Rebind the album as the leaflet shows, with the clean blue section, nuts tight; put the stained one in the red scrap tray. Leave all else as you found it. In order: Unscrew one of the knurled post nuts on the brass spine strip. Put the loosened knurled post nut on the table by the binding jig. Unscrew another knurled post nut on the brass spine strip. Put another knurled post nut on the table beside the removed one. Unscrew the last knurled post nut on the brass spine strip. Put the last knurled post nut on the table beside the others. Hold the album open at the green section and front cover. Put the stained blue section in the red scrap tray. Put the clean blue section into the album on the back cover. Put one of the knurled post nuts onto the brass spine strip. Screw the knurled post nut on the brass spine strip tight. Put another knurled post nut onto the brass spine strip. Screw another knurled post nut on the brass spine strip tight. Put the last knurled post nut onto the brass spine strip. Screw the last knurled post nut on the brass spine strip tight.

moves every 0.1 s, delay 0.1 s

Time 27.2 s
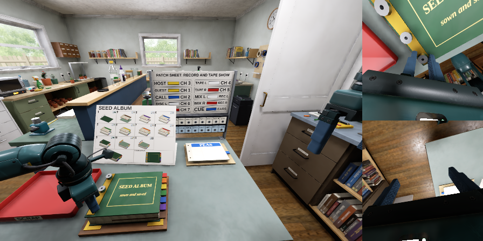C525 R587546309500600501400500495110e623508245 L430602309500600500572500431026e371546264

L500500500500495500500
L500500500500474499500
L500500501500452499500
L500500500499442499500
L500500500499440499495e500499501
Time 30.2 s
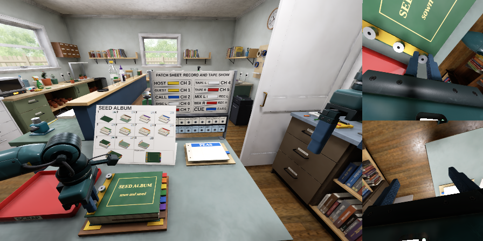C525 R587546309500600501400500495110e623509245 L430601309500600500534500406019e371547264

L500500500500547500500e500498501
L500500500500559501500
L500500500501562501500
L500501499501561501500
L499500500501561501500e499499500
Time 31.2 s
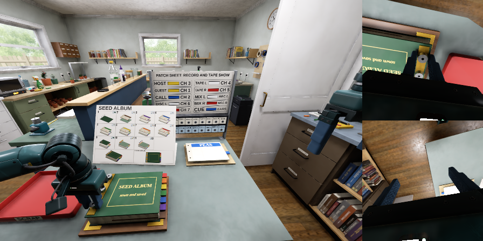C525 R587547309500600501400500495110e623509245 L430602309500600500402500521026e371547264

L500500500501561501500
L500500500501561501500
L500500500500561501500
Re499500500 L500500500500562501500e500498500
L500500500500561500500
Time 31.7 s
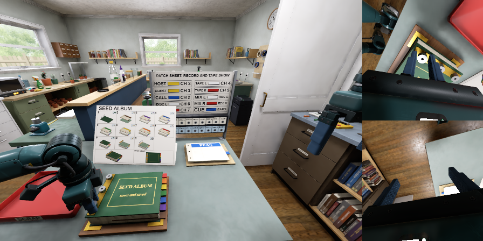C525 R587547309500600501400500495110e623509245 L430602309499600500466500594026e371548264

L500500500501561500500
L500500500501560501500
L500500500501561501500
L500500500500562501500e500498501
L500500500500561501500
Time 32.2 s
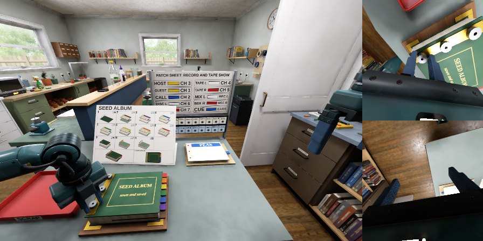C525 R587546309500600501400500495110e623509245 L430602309500600500570500571026e371547263

L500500500501561501500
L500500500501562501500
Re499500500 L500500500500561501500e500498500
L500500500500561501500
L500500500501557501500
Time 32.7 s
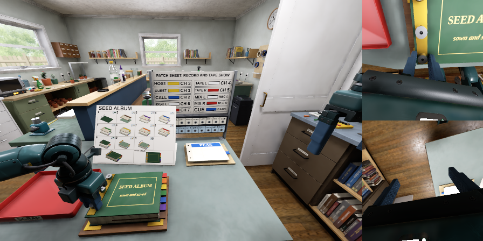C525 R587546309500600501400500495110e623508245 L430602309500600500595500468026e371547264

L500500500500536500500
L500500500500513500500
L500500500
hold
L500500500500500500500
hold
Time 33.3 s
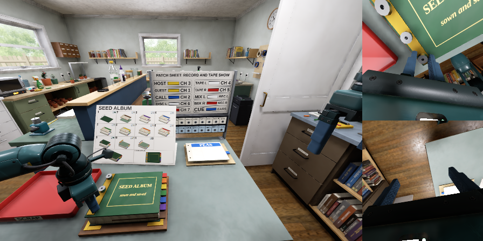C525 R587546309500600501400500495110e623508245 L430602309500600500572500431026e371547263

L500500500500500500489
L500500500500499500500
L500500500500486500500
L500500500500462500500
Re499500500 L500500500499445500500e500498500
L500500500499440499494
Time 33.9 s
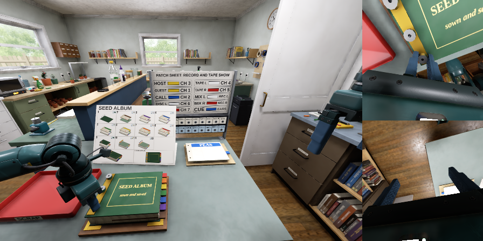C525 R587546309500600501400500495110e623508245 L430602309500600500587500451020e371547264

L500500500500439499500
L500500500500439499500
L500500500499439499500e499498500
Re501502501 L500500500499439498500
L500500500500438499500
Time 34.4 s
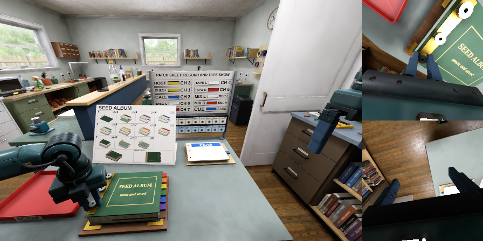C525 R587546309500600501400500495110e623508245 L430602309499600500583501556020e371547264

L500500500500439499500
L500500500500439499500e500498500
L500500500500439499500
L500500501500439499500
L500500501500439499500
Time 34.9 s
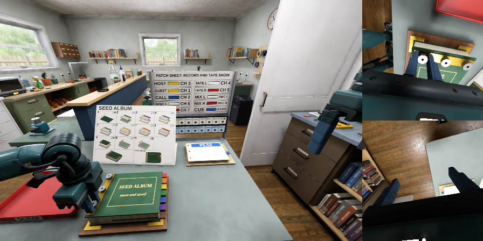C525 R587547309500600501400500495110e623509245 L430602309500600500485500599020e371547264

L500500501500439499500e500498501
L500500501499438499500
L500500501499439499500
L500500501500439499500
L500500501500439499500e499499500
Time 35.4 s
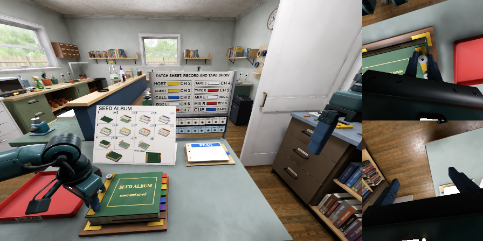C525 R587547309500600501400500495110e623509245 L430602309500600500402500519020e371547264

L500500501500439499500
L500500501499439499500
L500500501499439499500
L500500501500439499500e499498500
L500500501500439499500
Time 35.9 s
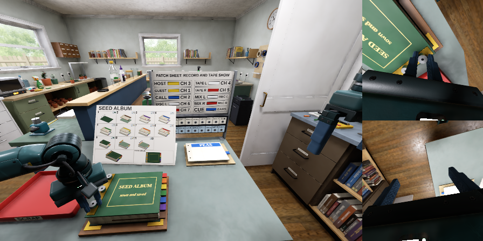C525 R587547309500600501400500495110e623509245 L430602309500600500431500427020e371547264

L500500501500439499500
L500500501499439499500
Re499500500 L500500501500452499500e500498500
L500500501500475500500
L500500501500506500510
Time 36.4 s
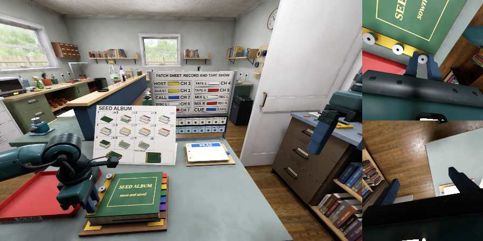C525 R587546309500600501400500495110e623509245 L430601309500600500533500406020e371546264

L500500500500536500506
L500500499501555501500
L500500499501561501500
L500500500501562501500e500499501
L500500501500561501500
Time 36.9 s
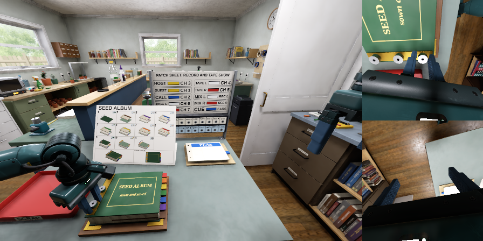C525 R587546309500600501400500495110e623508245 L430601309500600500458500409026e371547264

L500500500501561501500
L500500500501562501500
L500500500501561501500e499498500
L500500500500561501500
L500500500500561501500
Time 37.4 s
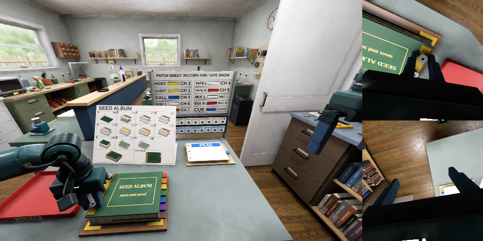C525 R587547309500600501400500495110e623509245 L430602309500600500401500488026e371547264

L500500500500561500500
L500500500501562500500
L499500500501561501500e499498500
L500500500501560501500
L500500500500561501500
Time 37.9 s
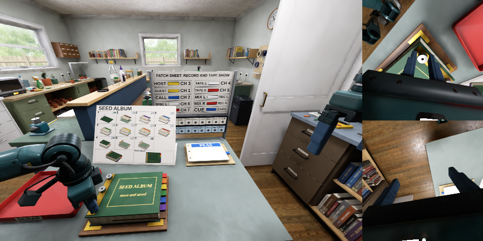C525 R587547309500600501400500495110e623509245 L430602309500600500456500590026e371547264

L500500500500561501500
L500500500501561501500
L500500500501562500500e499498500
L500500500500562501500
L500500500500561501500
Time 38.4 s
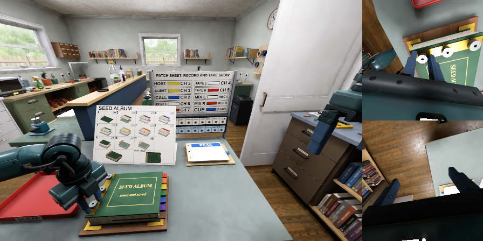C525 R587547309500600501400500495110e623509245 L430602309500600500562500579026e371547264

L500500500501561501500
L500500500501562501500
Re499500500 L500500500500561501500e500497500
L500501500500561501500
L500500500500560501500
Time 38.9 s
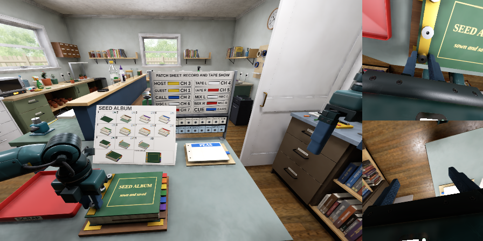C525 R587546309500600501400500495110e623508245 L430601309500600500599500489026e371547264

L500500499500548501500
L500500500500525500500
hold
hold
hold
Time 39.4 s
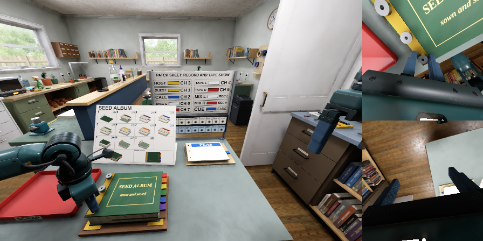C525 R587546309500600501400500495110e623508245 L430601309500600500572500431026e371547264

L500500500500499500489
L500500500500495500500
L500500500500474500500
L500500500500452500500e500499501
L500500500500442499500
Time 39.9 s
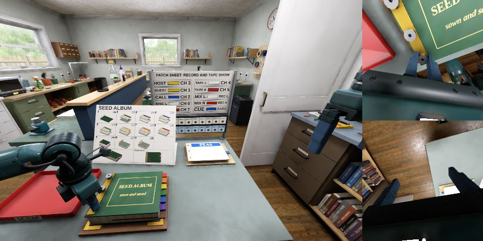C525 R587546309500600501400500495110e623508245 L430601309500600500592500461020e371547264

L500500500500439499494
L500500500499439499500e499499500
L500500500499439499500
L500500500499439499500
L500500500500440499500
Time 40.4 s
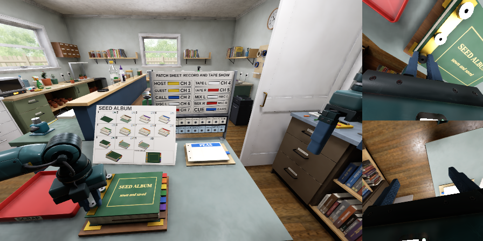C525 R587547309500600501400500495110e623508245 L430602309499600500582501557020e371547264

Re499500500 L500500500500439499500e500497499
L500500500500438499500
L500500500500439499500
L500500500500439499500
L500500501500439499500
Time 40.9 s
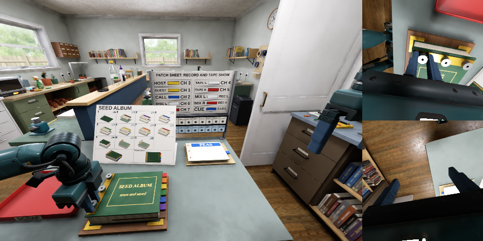C525 R587546309500600501400500495110e623508245 L430601309500600500485500599020e371546264

Re500500499 L500500501499439499500e500498500
L500500501499439499500
L500500501500439499500
L500500501500439499500
L500500501500439499500e500499500
